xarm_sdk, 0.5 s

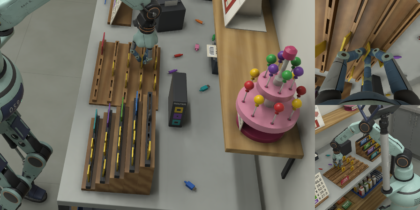R 430 360 884, 0 1 -100, 96 29 0, 6, tips 0 -14 147, 7 5 147, -9 6 147. Base. Camera 804 -989 2132, -14 67 -73, 94 32 11
arm.set_servo_cartesian([430.0, 359.6, 883.9, 179.9, -0.5, 106.6])
arm.set_gripper_position(35)
arm.move_thumb(0.0, -13.6, 147.0)
arm.move_index(6.7, 4.5, 147.4)
arm.move_middle(-9.3, 5.9, 146.9)
base.move(0.0, 0.0, 0.0)

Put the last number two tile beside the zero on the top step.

arm.set_servo_cartesian([437.9, 337.7, 968.4, 179.9, -0.5, 106.6])
arm.set_gripper_position(188)
arm.move_thumb(0.0, 15.5, 128.3)
arm.move_index(-24.0, -14.3, 116.9)
arm.move_middle(24.2, -13.6, 117.3)
